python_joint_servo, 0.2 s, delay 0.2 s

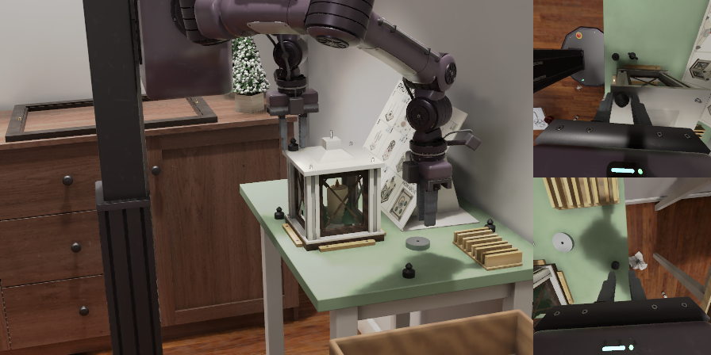R joints 99 60 -124 99 -62 0 -54, 455 -338 132, 0 0 -100, 2 -100 0, 22. L joints 125 1 -128 130 -41 7 -61, 284 24 201, 0 0 -100, 100 -1 0, 31. Torso joints 814. Base. Camera -124 -1646 682, 19 93 -31, 98 -21 -4
right.servo_j([1.723, 1.041, -2.170, 1.721, -1.090, 0.007, -0.935])
right.gripper.move(0.022)
left.servo_j([2.177, 0.025, -2.235, 2.266, -0.720, 0.117, -1.071])
left.gripper.move(0.031)
torso.move(0.814)
base.move(0.000, 0.000, 0.000)

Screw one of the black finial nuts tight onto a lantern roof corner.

right.servo_j([1.724, 1.042, -2.169, 1.722, -1.092, 0.007, -0.935])
left.servo_j([2.085, 0.089, -2.167, 2.259, -0.846, 0.088, -0.244])
